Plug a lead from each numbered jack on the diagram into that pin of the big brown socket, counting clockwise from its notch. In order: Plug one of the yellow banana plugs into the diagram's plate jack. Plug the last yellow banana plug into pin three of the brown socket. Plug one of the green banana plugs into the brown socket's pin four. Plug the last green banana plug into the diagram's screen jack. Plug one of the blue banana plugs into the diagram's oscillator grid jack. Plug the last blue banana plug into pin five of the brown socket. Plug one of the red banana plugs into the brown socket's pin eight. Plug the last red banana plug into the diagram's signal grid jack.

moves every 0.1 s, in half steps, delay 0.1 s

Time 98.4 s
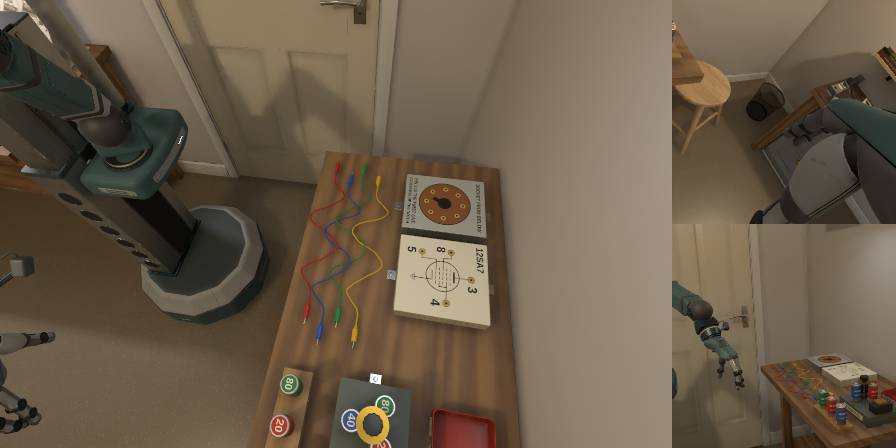C559 R382635269501600500521500402096t515488623i521606624m504606625e353571382

hold
B505500500
B518500500
B534500500
B547500500
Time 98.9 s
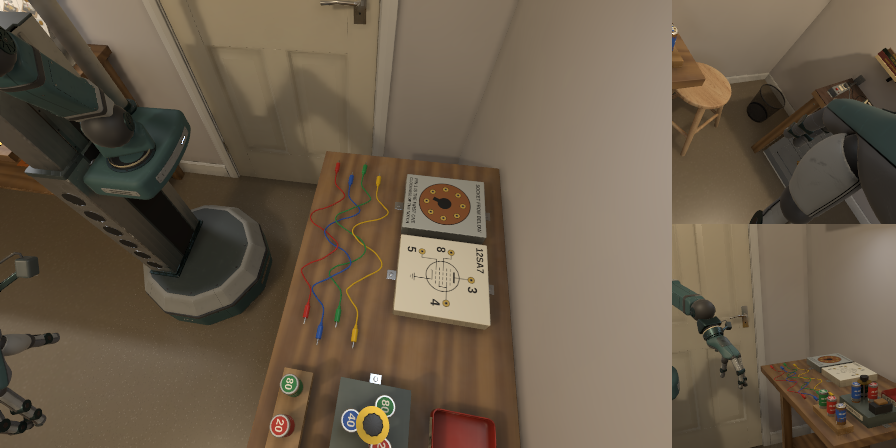C559 R386634268501600500521500402096t515488623i521606624m504606625e356571382

B551500500
B549500500
B540500500
B525500500
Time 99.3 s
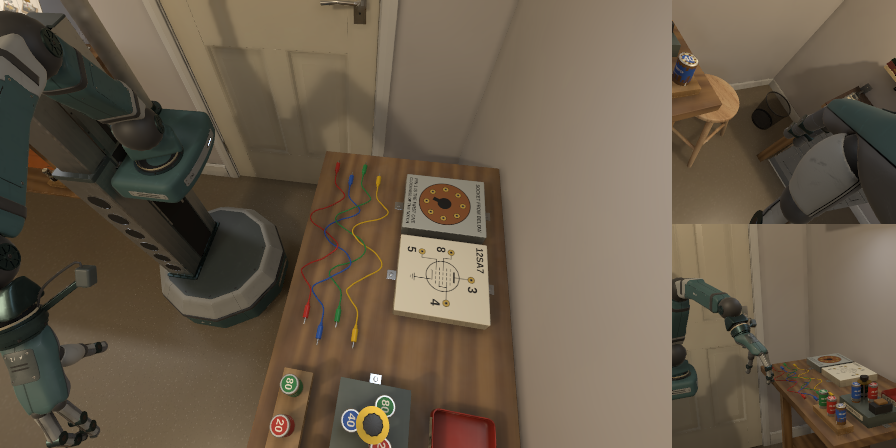C559 R408635265501600500521500402096t515488623i521606624m504606625e376571378

hold
hold
hold
hold
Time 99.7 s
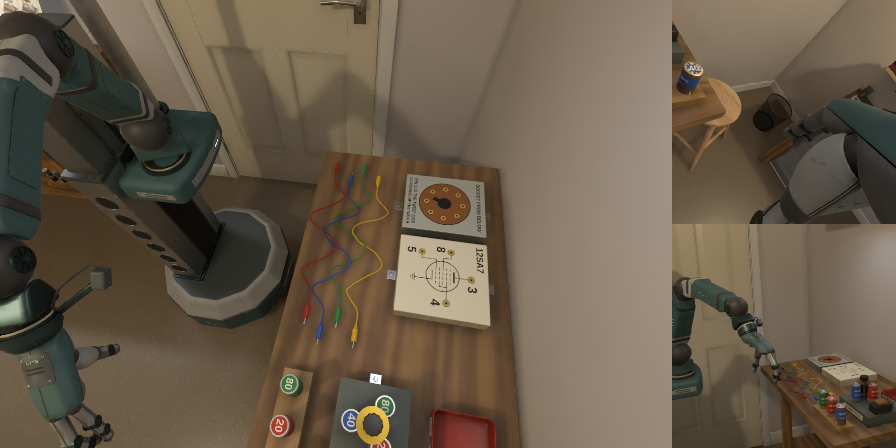C559 R411634264501600500521500402096t515488623i521606624m504606625e382571377

hold
hold
hold
hold
hold
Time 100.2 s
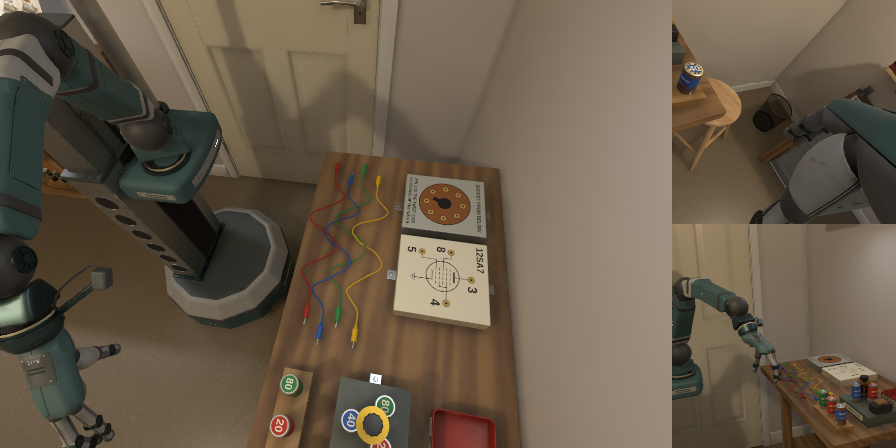C559 R411635264501600500521500402096t515488623i521606624m504606625e382571377

Ri498500500m500487500
Ri496500500m500461491
Ri495500500m501444468
Rm502454454
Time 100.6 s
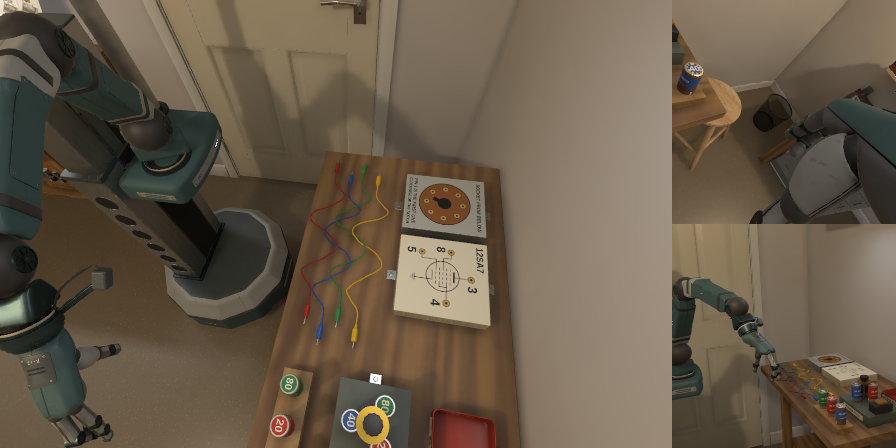C559 R411635264501600500521500402089t515488623i518605624m504578621e382571377

Ri498500500m502477460
hold
hold
hold
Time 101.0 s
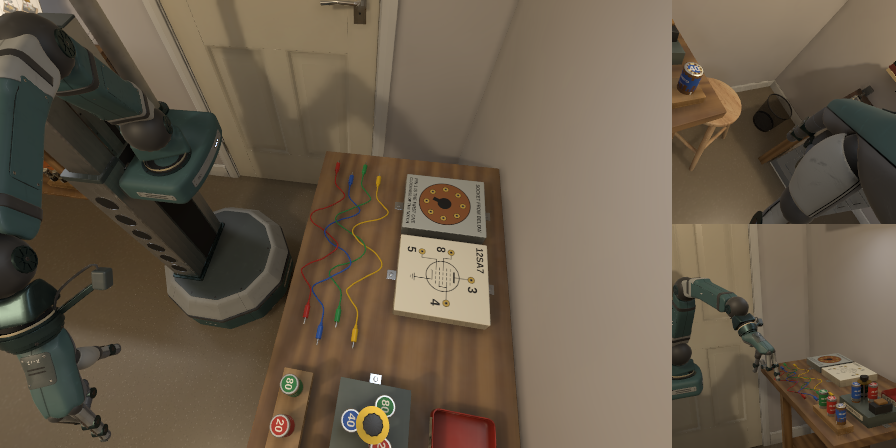C559 R411635264501600500521500402072t515488623i516605624m506543575e382571377

R526492502501494502500t500509501i500491501
R555484505502488504500t500511501i500489501
R582478508502482504500t500508501
R598474513504478503500t500505500i500495500
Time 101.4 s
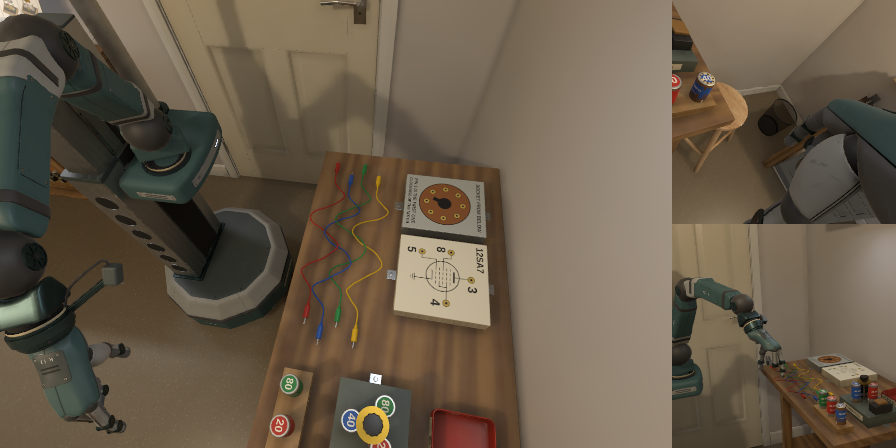C559 R419632265499600501527501404058t515497624i516596625m506543575e384572376

R604472521505476504500t500504501i500495501m500500499
R606470525505476504500t500512501i500487501m500500497
R605472530502476504500t500503500i500496500m500500499
R603472536502476504500t500508500i500492500m500500498
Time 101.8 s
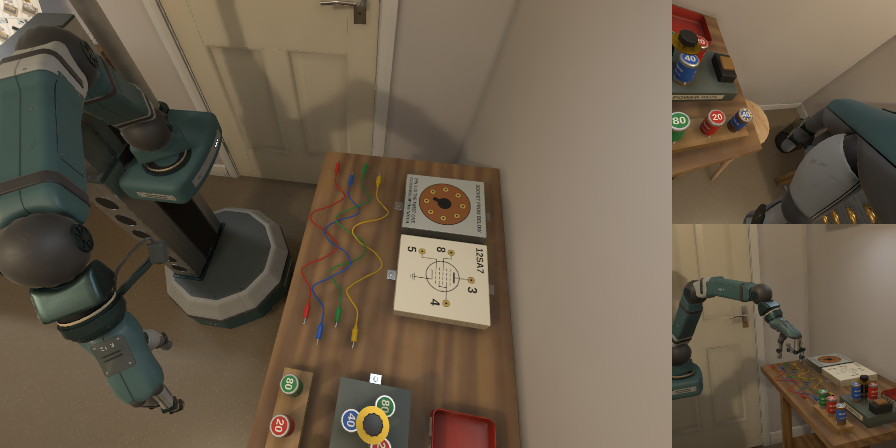C559 R440626269495600503543505410045t515505625i516586626m506543573e391574373

R601472544503476505500t500496499i500507499m500500502
R600472546505478504500
R597474550503478505500
R595476554502476504500
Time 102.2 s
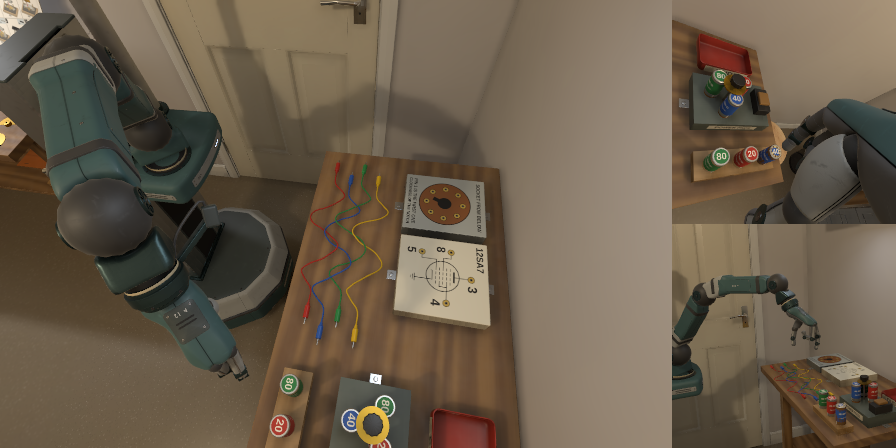C559 R461620278491599504558509419049t515503624i516591625m506543574e399578372

R592474562502476504500
R589476568503476505500
R585476570503476505500
R581476575503478505500
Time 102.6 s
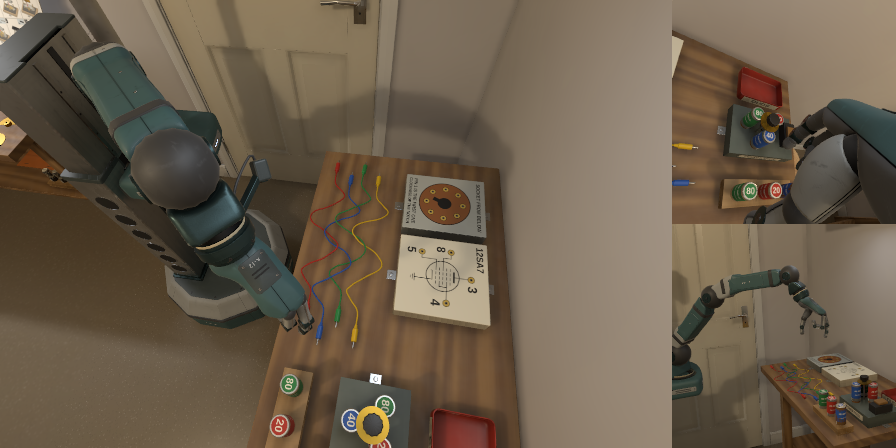C559 R479615291486599504571513431051t515502624i516592625m506543575e408581373

R578476578502478504500
R575478580502476504500
R570478585501476506500
R566480589503476505500
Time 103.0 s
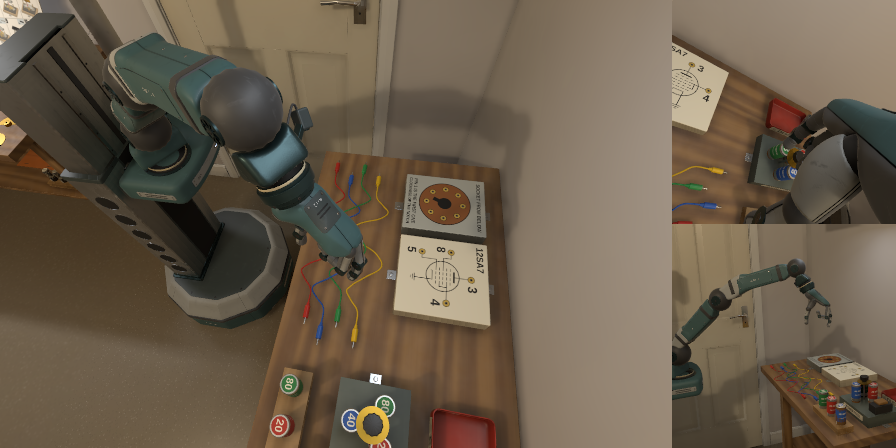C559 R495610307482598502582516444051t515502624i516592625m506543575e416585375

R561480592501476506500
R555482593500476504500
R544484583502480504500
R532486564502486504500
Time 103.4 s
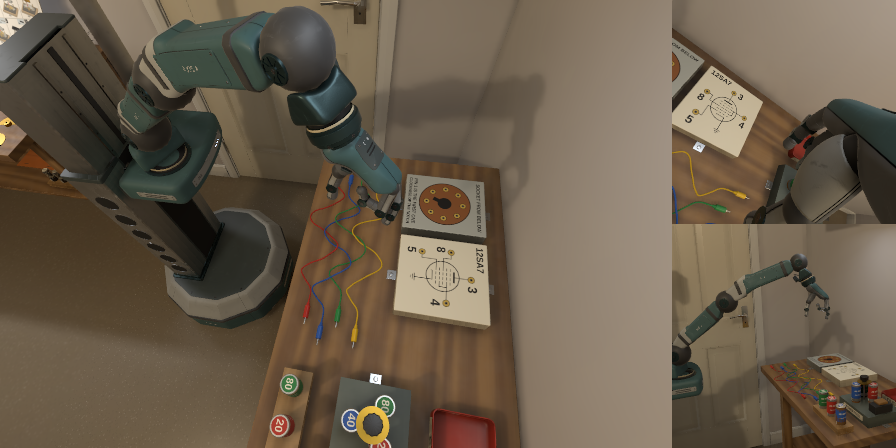C559 R508605328478597499590520461051t515502624i516592625m506543575e426589380

R519494535501492502500
R508500514
hold
hold
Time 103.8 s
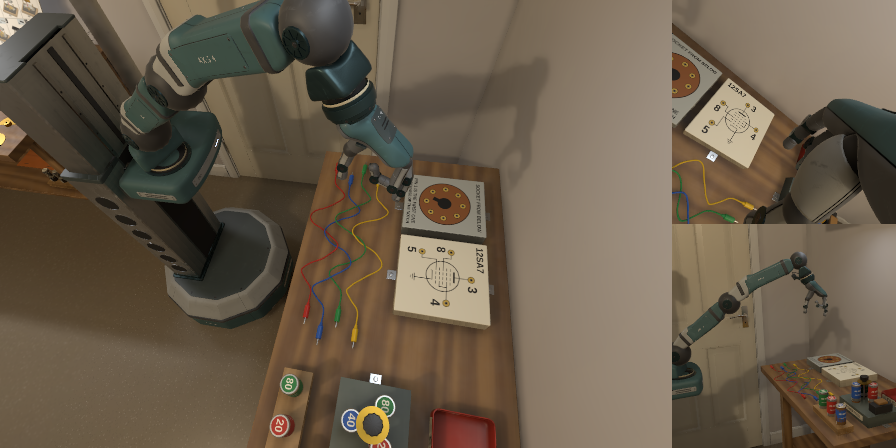C559 R510604332477597498591521465051t515502624i516592625m506543575e428591381

hold
hold
R498514483499502498500t500504496i499493492
R494530467498506496500t500506493
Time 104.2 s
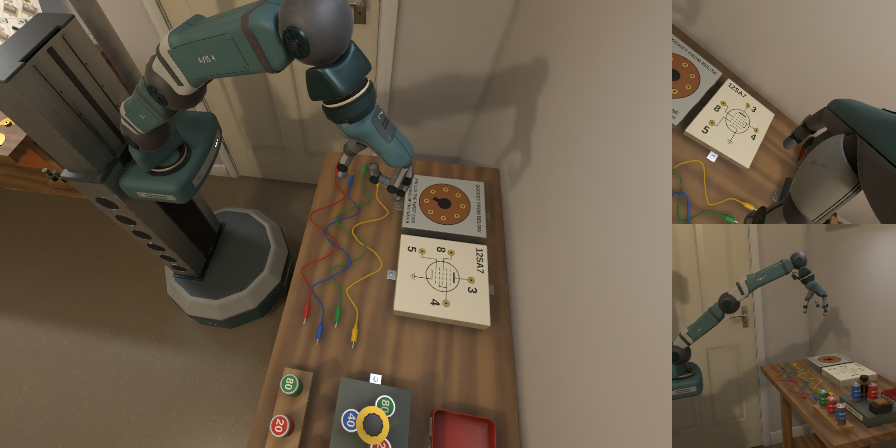C559 R510605332477597498591521464050t515502624i516591625m506543575e428590381

R489554454497508495500t500505493i500495493
R487574450494506494500t499504493i500499496
R489586449494506494500t500505499i501496499m500500499
R490590451494506494500t500501498i500499499
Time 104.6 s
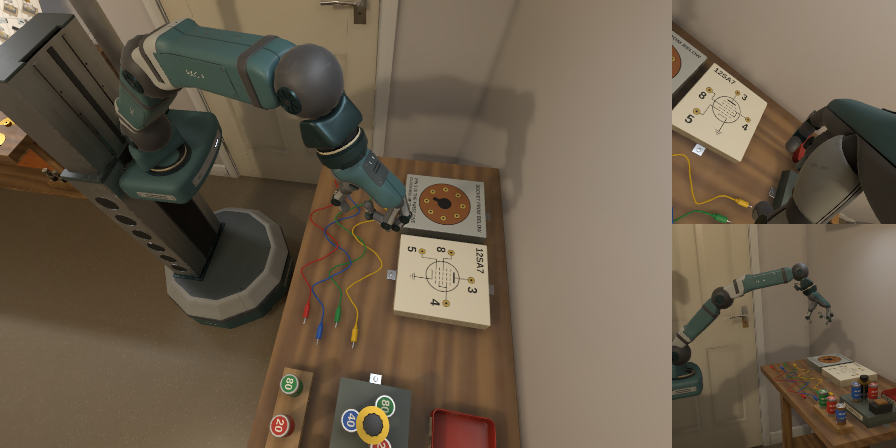C559 R508618322480598497590517459039t515510616i515584616m506543575e422584382

R488590452494506492500
R488590452494506492500t500499498
R489590454494506492500
R490592456494506494500i500501500m500500501
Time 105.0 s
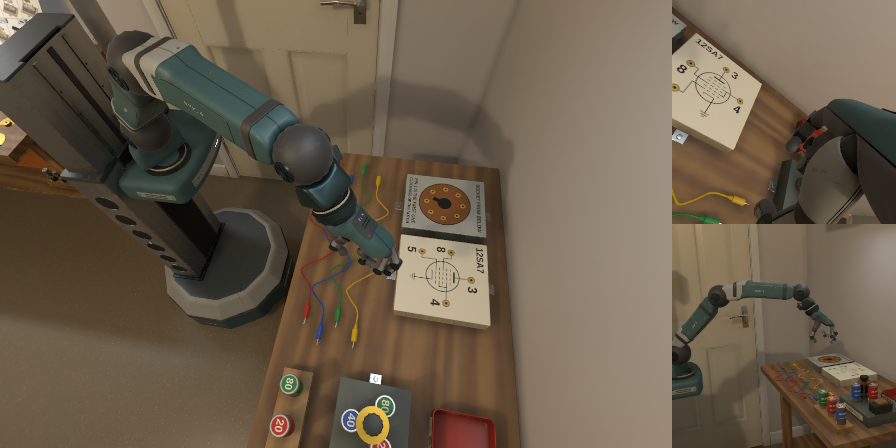C559 R506637312485599493588510454038t515510615i515583615m506543574e418582381

R488592456494504494500
R488592456492504493500
R491592457492504493500
R489594458494506494500
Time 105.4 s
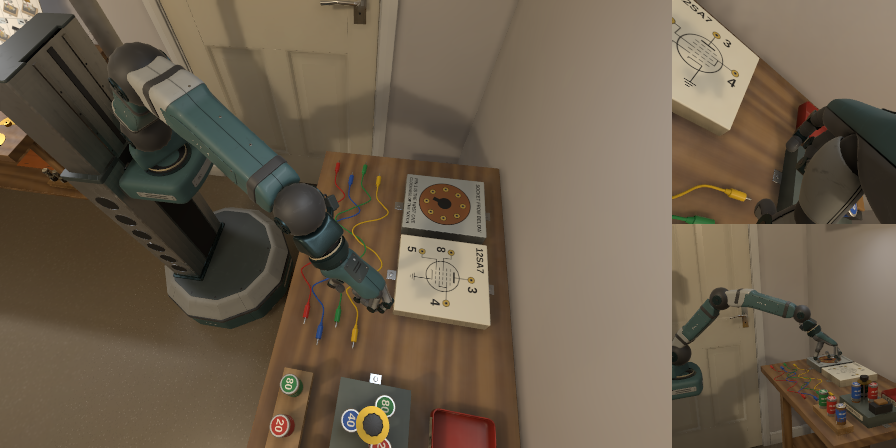C559 R504657303489599489587504451038t515510614i515583615m506543575e418584377

R489594458494506494500
R491590462493504495500
R493572470494502497500
R494548480495502496500
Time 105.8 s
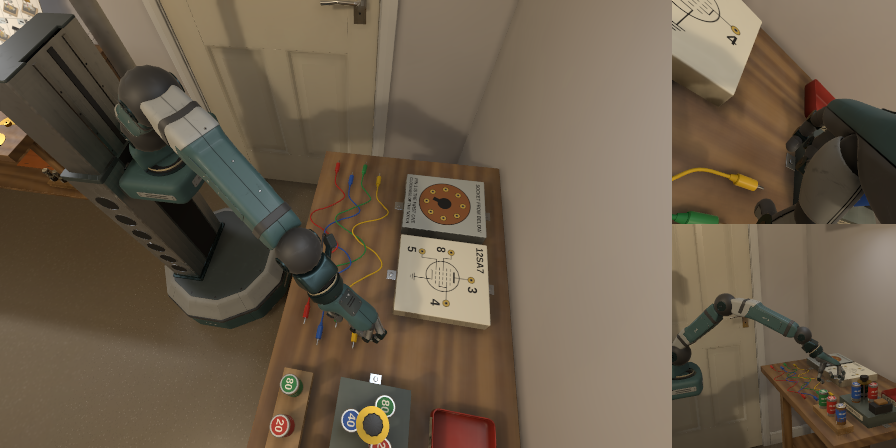C559 R503677294492599485585499448038t515510614i515584615m506543575e421591371

R498524492
R499508498
hold
hold
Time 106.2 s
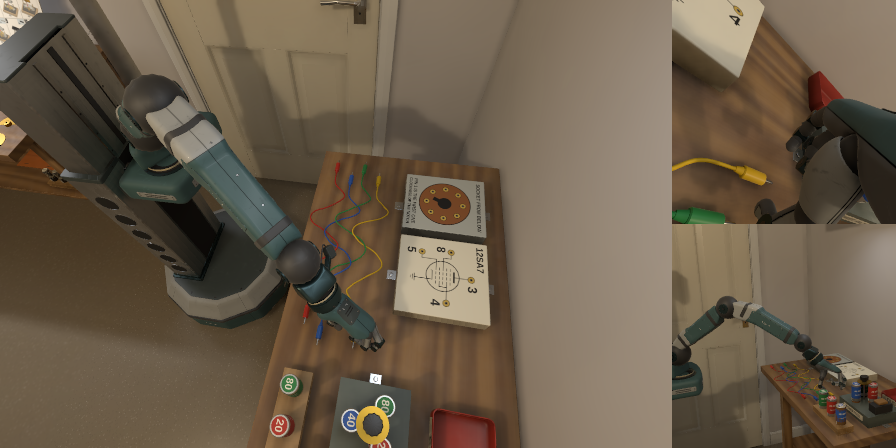C559 R502682292494598484585497447038t515510614i515584615m506543575e422593369

hold
R500506504t500503496i500495493
R501512511502502499500t500505493
R500514513504502498500i501496494
R500516513t501504496i501496498
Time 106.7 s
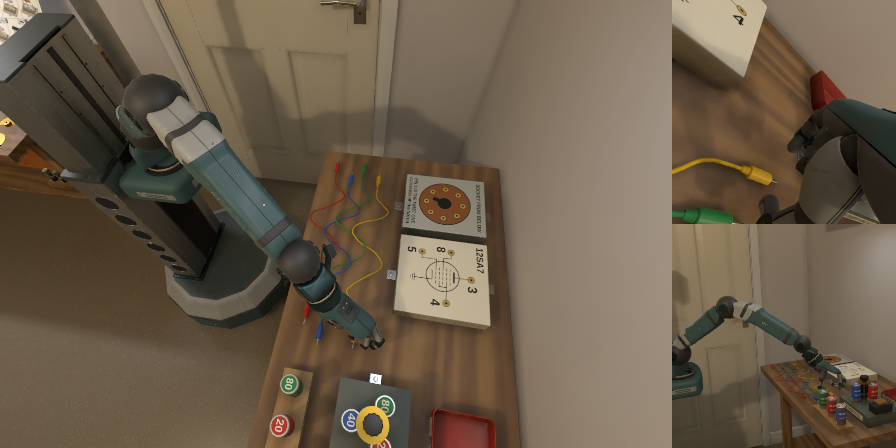C559 R502683294494599485584497446032t515514609i516579609m506543575e422593369

R500516509t501505498i501496499
R502516504i501495500
R500514500t501505500i501495500
R500514500i500495500
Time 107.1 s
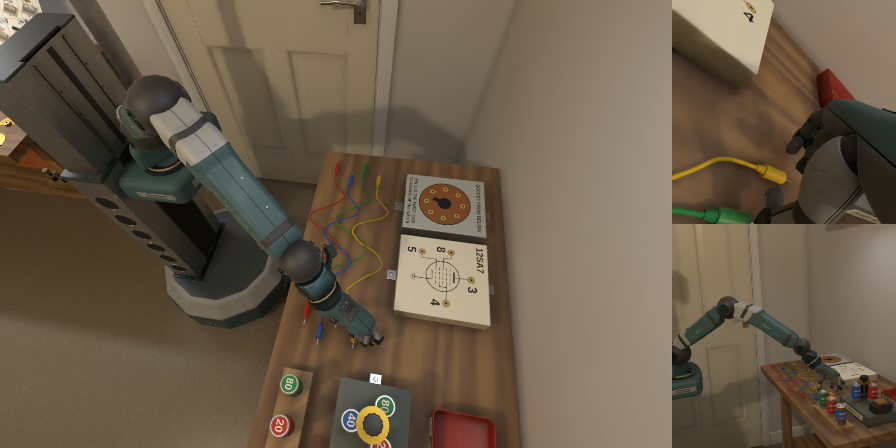C559 R502687295494599485584497446024t516519606i517574608m506543575e422594369

R500512500t500503500i500495500
R500512500t500502500i500495500
R500514500i501495500
R500514500t501503500i501495500
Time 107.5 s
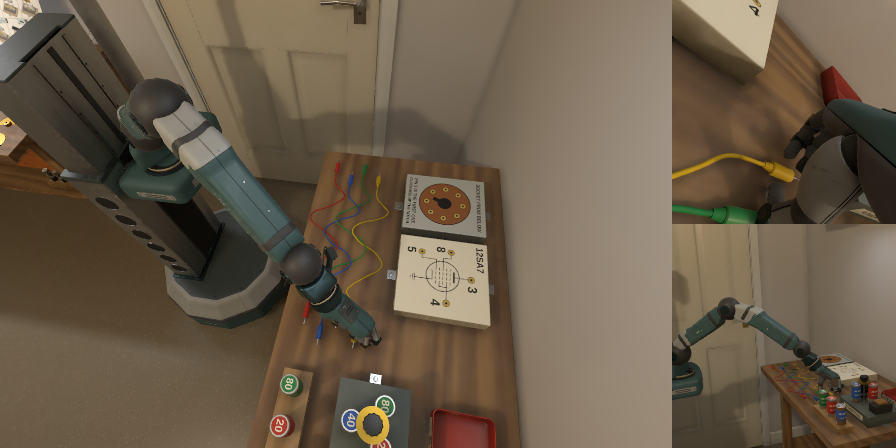C559 R502689295494599485584497446018t516523607i517567608m506543575e423595369

R500512500t501504500i500495500
Rt501504500i500495500
Rt501504500i500495500
Rt501504500i501495500
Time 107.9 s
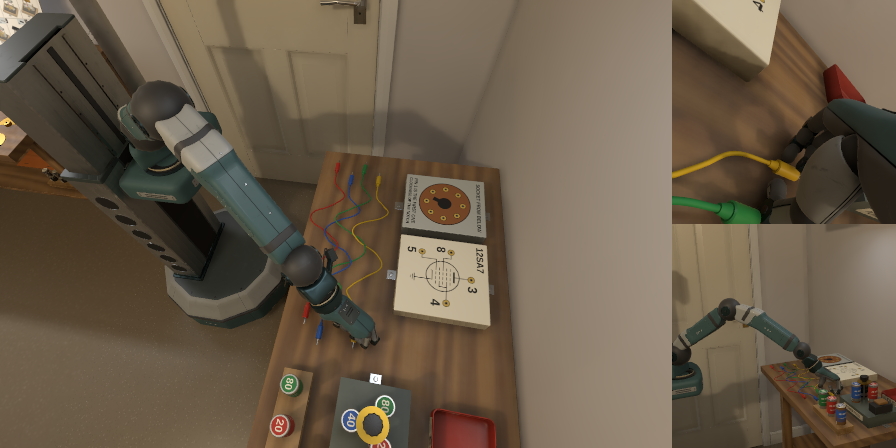C559 R502691295494599485584497446011t517527607i518561608m506543575e424596368

Rt501504500i501495500
R500500500t501504500i501495500
R500498500t500504500i500495500
Rt500500499i500499500
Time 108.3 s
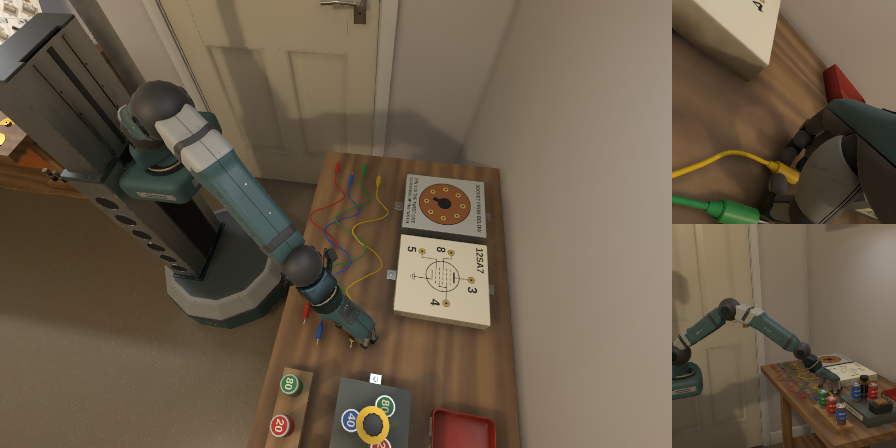C559 R502691295494599485584497446004t518531607i519556608m506543575e423596368

Rt500507496i501493495m500500498
Rt502515491i503487490m500500497
Rt502520489i504483487m500500497
Rt502517491m500500497
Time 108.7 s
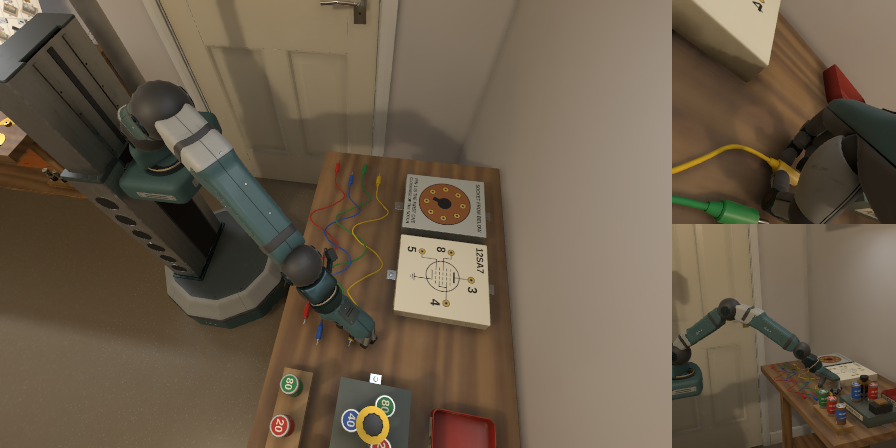C559 R502691295494599485584497446000t518535605i519555607m506543572e423596368

Rt502517491i504481487m500500497
R500498500m500500497
R500488500m500500497
R500474500502502499500
